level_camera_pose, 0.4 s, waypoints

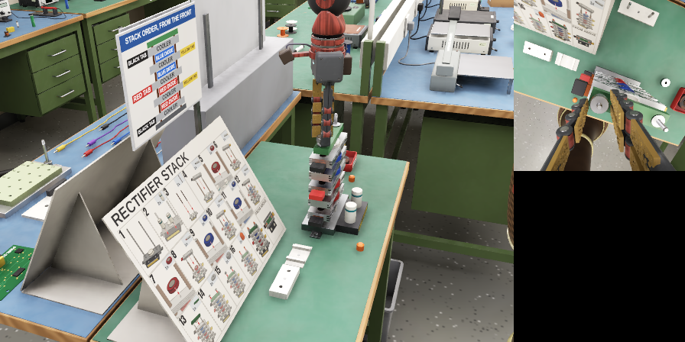R 129 462 1018, 0 100 0, -3 0 100, 35. Camera 703, -1 48 88, 100 2 0
R532616504500600500497500600035

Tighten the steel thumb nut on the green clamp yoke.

R532615504500600500419500559035
